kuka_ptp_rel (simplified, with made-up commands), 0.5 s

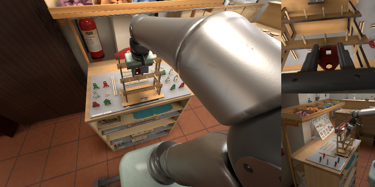R joints 5 -15 9 116 2 62 2, 404 29 221, 29 1 -96, 0 100 1, 33. Torso joints 394. Base. Camera 7 128 551, 62 -18 -76, -28 -96 0

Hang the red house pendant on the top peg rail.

PTP_REL {A1 0.15, A2 0.05, A3 -0.61, A4 0.19, A5 0.18, A6 -1.30, A7 -0.75}
GRIP(0.0)
